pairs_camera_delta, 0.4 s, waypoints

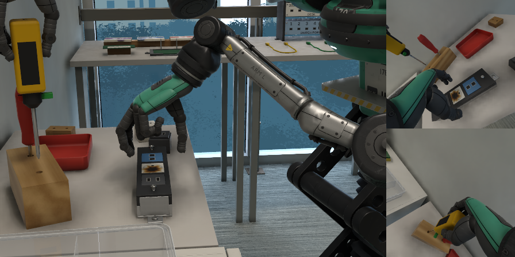R -247 -117 794, 1 95 30, -90 14 -41, 35, tips 18 21 124, 20 72 126, 3 71 125, -13 70 121, -28 67 109. L -66 32 946, 1 95 31, 100 -4 7, 74, tips 15 -2 125, 24 -92 125, 6 -91 125, -10 -40 66, -21 -39 60. Base. Camera 394, -1 -95 -30

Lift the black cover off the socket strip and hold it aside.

R: position x=+0 y=-1 z=+0 grip=-15 thumb thumb_x=+1 thumb_y=+39 thumb_z=-16 index index_x=+0 index_y=-24 index_z=-7 middle middle_x=+1 middle_y=-13 middle_z=-4 ring ring_x=+0 ring_y=-4 ring_z=-1 little little_x=+0 little_y=+0 little_z=+0 | L: position x=-5 y=+40 z=+9 rotation rx=+0.0 ry=-0.8 rz=-0.3 thumb thumb_x=+0 thumb_y=+0 thumb_z=+0 index index_x=+0 index_y=+0 index_z=+0 middle middle_x=+0 middle_y=+0 middle_z=+0 ring ring_x=+0 ring_y=+0 ring_z=-1 little little_x=+1 little_y=+0 little_z=+0 | base forward=+0 left=+0 turn_left=+0.0
